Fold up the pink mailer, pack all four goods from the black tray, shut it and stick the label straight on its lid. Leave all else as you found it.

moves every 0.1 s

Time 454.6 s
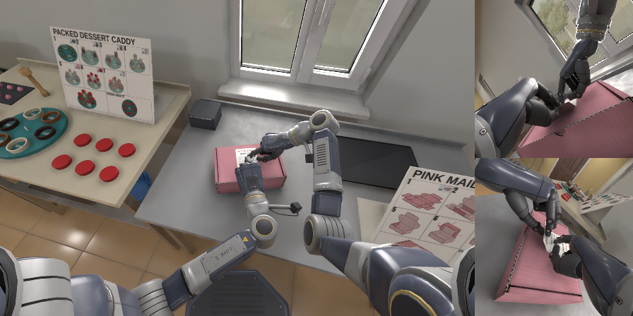C555 R526651355483598502403483514000t532578595i529613620m505540564r490538559l478538555e553625281 L511643342489567574514574435000t515462624i523450625m506449624r490457555l478458550e453635245 E500554

Ri498492503 L500496499t500502500i500497500m500497500
Ri498491503 L499496498t500499500i500499500m500499500
L499496493499503500500t500500499i500498500m500498500
Ri498491503 L500495488499506501500t500504499i500492500m500494500r500501501l500500501
L500494485499507501500t500514499i500483501m500484501r500502504l500501503
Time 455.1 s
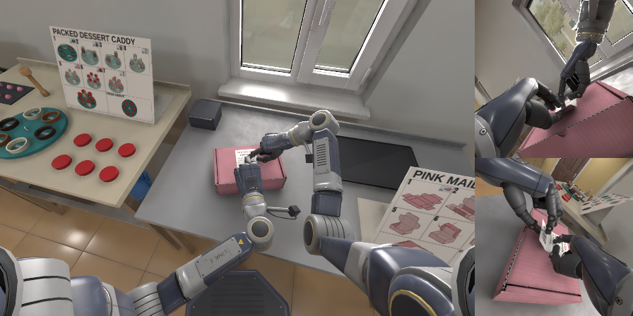C555 R525651354482598502402482513000t532578595i532612620m505540564r490538559l478538555e553625281 L510642340492568573510574433011t515469625i523444625m506443624r490457556l478458551e451635243 E500554

L501493483499508500500t500520498i500479500m500480501l501503504
Ri495491504 L502493483499508501500t500518498r500501506l500501504
L502494483499507501500t500514498i500492500l500501503
Ri494490504 L502495483499507501500t500509498r500500502l500500502
Ri493488505 L499493483498508501500t500511498i500494500m500494500r500500502l501500502
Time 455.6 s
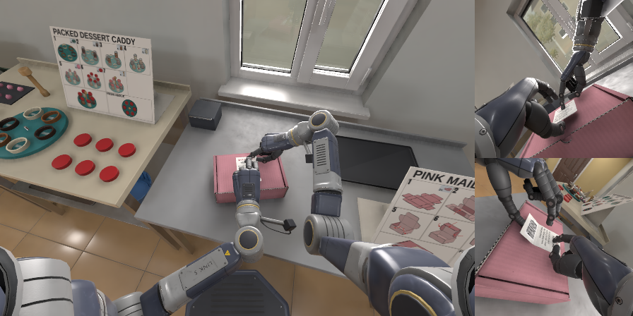C555 R525651354482598501402482512000t532578595i534614619m505540564r490538559l478538555e553625281 L511640333500569573500573431048t515488623i523425626m506425625r490459563l478461556e443635239 E500554

Ri492487505 L483486483495507501500t500516498i500489500m500489500r500500502
Ri492486505 L466480484492506500500t500510500l501500502
Ri492485506 L456480492491505500500t500498502r500500502l500500502
Ri491484506 L454482498492504501500t500492503
Ri491484505 L455485504493503501500r500501501e480491481
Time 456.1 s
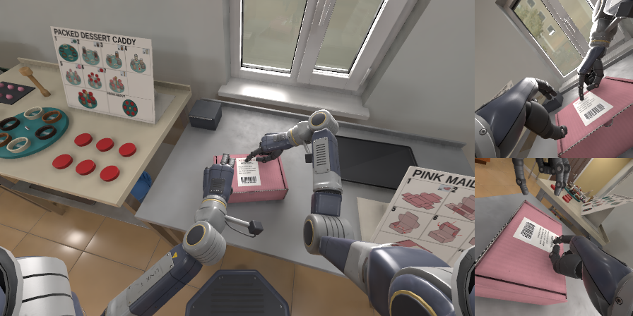C554 R525651355482598502402482512000t532578595i530613621m505540564r490538559l478538555e554625282 L491630328507578562491563422065t515495624i523415626m506415625r490459566l478461559e429631228 E500554

Ri492485505 L455488509494502501500e485492484
Ri494485505 L455488511495501501500t500498500e491493486
Ri496484505 L454488511495501501500e495495489
L454489510495501501500e497497494
Ri496483505 L459490510495501500500e498499499
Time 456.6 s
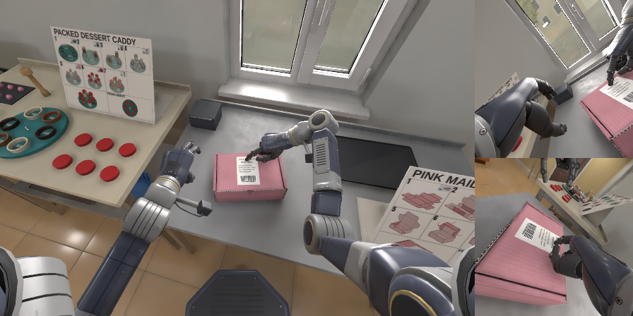C555 R525651355482598502402482513000t532578595i527612621m505540564r490538559l478538555e554625282 L466624333507584554488554417062t515492625i523414626m506414625r490460566l478460559e424627221 E500554

Ri497482504 L476493506e500501502
L493497502
hold
Ri497483505
hold
Ri497482505
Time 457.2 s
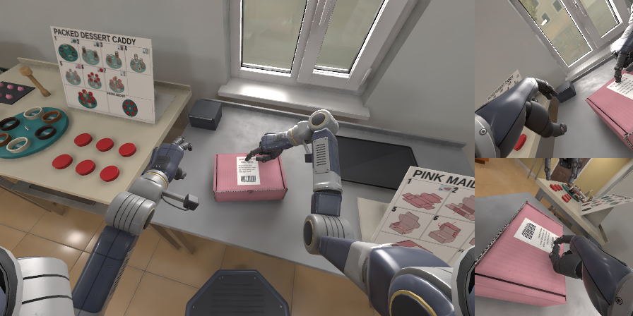C555 R525651355482598502402482513000t532578595i528611621m505540564r490538559l478538555e554624282 L462623334508585553488553416062t515492625i523414626m506414625r490460566l478460559e424628222 E500554

L501501501
Ri497481505 L502501501
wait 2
Ri497481505
Ri497480505
R503501499
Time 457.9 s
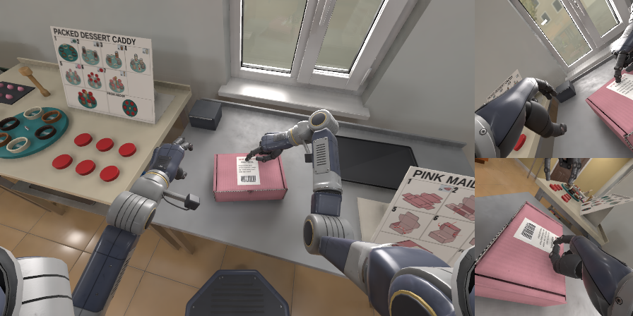C555 R525651355482598502403482513000t532578595i529611621m505540564r490538559l478538555e554624282 L462623334508585553488553416062t515492625i523414626m506414625r490460566l478460559e424628222 E500554

R503489498
R502485491500502496500
R500488479500504498500i499489502
R499495472500505499500i502509499
R500502473500504499500i503514497
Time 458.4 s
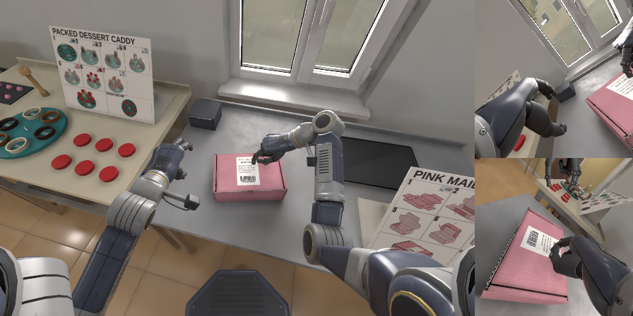C555 R526646347486599503403485519000t532578595i526592626m505540564r490538559l478538555e553628275 L462623333508585552488553416062t515492625i523414626m506414625r490460566l478460559e424628221 E500554

R500508481i502514497
R500510492500501500500i501509497
R500510498i501506498
R500510500
R500501496
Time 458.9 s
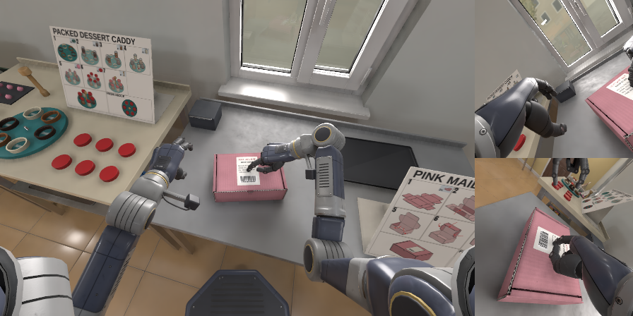C555 R526650343486599503403485521000t532578595i529609621m505540564r490538559l478538555e553630269 L462623334508585552488553416062t515492625i523414626m506414625r490460566l478460559e424628221 E500554

R500489490i500501500
R500486483
R501494476
R501504478
R501509488
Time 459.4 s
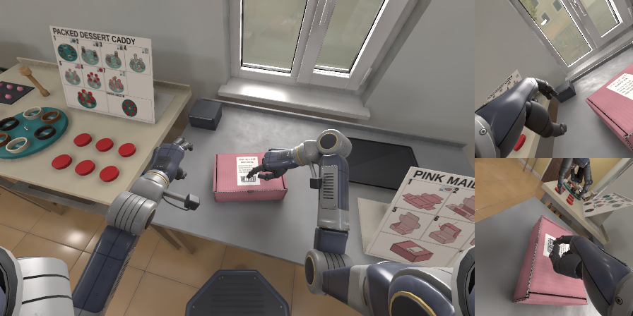C555 R526647333486599503403486521000t532578595i529610621m505540564r490538559l478538555e553633262 L462623334508585552488553416062t515492625i523414626m506414625r490460566l478460559e424628221 E500554

R501511497
R500512500
R501498499
R504477497500501500500i499499500
R507467496501505501500i499498500
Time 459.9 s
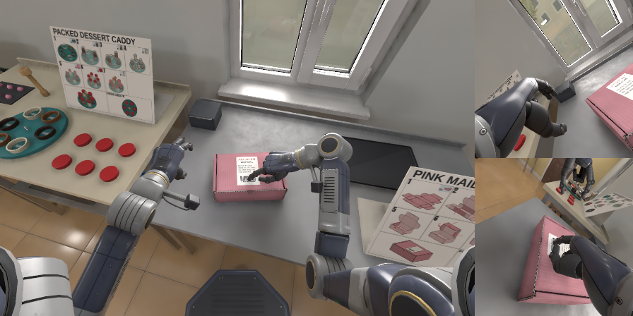C555 R527646332485599503403485521000t532578595i529610621m505540564r490538559l478538555e553633261 L462623334508585552488553416062t515492625i523414626m506414625r490460566l478460559e424628221 E500554

R512473493502511503500i500499500
R516481490502515505500
R518484489503516506500
R519485489503517506500
R518485490503517506500
